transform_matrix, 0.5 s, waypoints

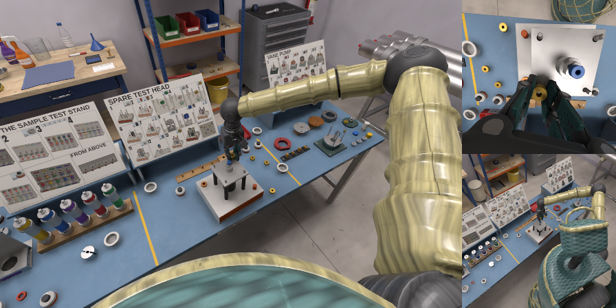R 705 -197 208, 0 0 -100, -3 100 0, 22. Head -16 48. Camera 126 -23 885, 64 -19 -74, -28 -96 0
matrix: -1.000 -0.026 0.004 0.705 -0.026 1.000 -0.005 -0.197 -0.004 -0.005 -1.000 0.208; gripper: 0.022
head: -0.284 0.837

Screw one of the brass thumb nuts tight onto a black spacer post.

matrix: -0.545 0.839 0.011 0.705 0.839 0.545 -0.002 -0.198 -0.007 0.008 -1.000 0.208; gripper: 0.013
